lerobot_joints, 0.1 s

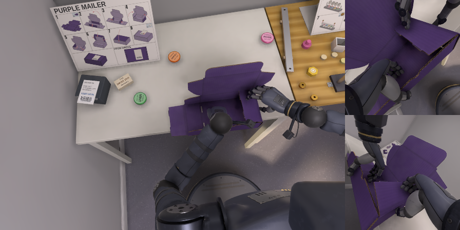R joints 34 58 -71 119 1 -20 58, 465 -100 903, 33 35 -87, 66 58 48, 55, tips 8 8 124, 21 78 125, 4 78 125, -12 80 122, -27 82 109. L joints 14 13 -42 115 6 -94 34, 412 45 843, -20 3 -98, -96 19 20, 55, tips 15 -10 124, 19 -80 125, 4 -81 125, -12 -77 122, -28 -79 109. Torso joints 751. Base. Camera 137 198 1772, 35 4 -94, -11 -99 -8
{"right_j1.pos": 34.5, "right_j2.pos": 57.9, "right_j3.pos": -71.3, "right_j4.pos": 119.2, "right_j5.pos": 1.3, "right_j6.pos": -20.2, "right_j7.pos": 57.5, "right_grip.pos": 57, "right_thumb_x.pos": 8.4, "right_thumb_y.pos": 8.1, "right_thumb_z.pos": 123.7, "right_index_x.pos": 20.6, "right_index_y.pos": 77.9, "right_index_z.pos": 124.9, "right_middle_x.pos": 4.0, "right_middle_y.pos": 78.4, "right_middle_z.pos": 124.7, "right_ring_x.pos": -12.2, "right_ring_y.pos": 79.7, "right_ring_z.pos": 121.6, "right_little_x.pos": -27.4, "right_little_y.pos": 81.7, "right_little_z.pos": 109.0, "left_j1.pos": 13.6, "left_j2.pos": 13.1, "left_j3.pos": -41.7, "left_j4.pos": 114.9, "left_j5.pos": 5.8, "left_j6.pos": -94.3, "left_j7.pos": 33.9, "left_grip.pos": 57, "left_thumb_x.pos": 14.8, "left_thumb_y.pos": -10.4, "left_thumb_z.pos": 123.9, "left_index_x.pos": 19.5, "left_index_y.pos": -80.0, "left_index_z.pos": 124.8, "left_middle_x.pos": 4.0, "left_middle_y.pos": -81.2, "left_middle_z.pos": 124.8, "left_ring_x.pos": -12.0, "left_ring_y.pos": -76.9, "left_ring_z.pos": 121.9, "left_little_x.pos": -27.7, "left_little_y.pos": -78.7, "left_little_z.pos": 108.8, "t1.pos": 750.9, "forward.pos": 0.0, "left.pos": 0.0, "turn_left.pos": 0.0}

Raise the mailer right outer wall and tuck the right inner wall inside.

{"right_j1.pos": 45.9, "right_j2.pos": 57.5, "right_j3.pos": -82.1, "right_j4.pos": 117.2, "right_j5.pos": 9.5, "right_j6.pos": -17.2, "right_j7.pos": 50.2, "right_grip.pos": 38, "right_thumb_x.pos": 15.4, "right_thumb_y.pos": 30.1, "right_thumb_z.pos": 122.7, "right_index_x.pos": 20.6, "right_index_y.pos": 69.9, "right_index_z.pos": 124.9, "right_middle_x.pos": 4.0, "right_middle_y.pos": 73.4, "right_middle_z.pos": 124.7, "right_ring_x.pos": -12.2, "right_ring_y.pos": 71.7, "right_ring_z.pos": 121.6, "right_little_x.pos": -27.4, "right_little_y.pos": 73.7, "right_little_z.pos": 109.0, "left_j1.pos": 13.7, "left_j2.pos": 12.8, "left_j3.pos": -41.7, "left_j4.pos": 112.9, "left_j5.pos": 7.0, "left_j6.pos": -94.7, "left_j7.pos": 33.4, "left_grip.pos": 55, "left_thumb_x.pos": 15.8, "left_thumb_y.pos": -12.9, "left_thumb_z.pos": 124.1, "left_index_x.pos": 20.9, "left_index_y.pos": -80.1, "left_index_z.pos": 125.6, "left_middle_x.pos": 4.0, "left_middle_y.pos": -81.3, "left_middle_z.pos": 125.1, "left_ring_x.pos": -12.1, "left_ring_y.pos": -77.4, "left_ring_z.pos": 121.8, "left_little_x.pos": -27.5, "left_little_y.pos": -79.3, "left_little_z.pos": 109.1, "t1.pos": 749.9, "forward.pos": 0.0, "left.pos": 0.0, "turn_left.pos": 0.0}
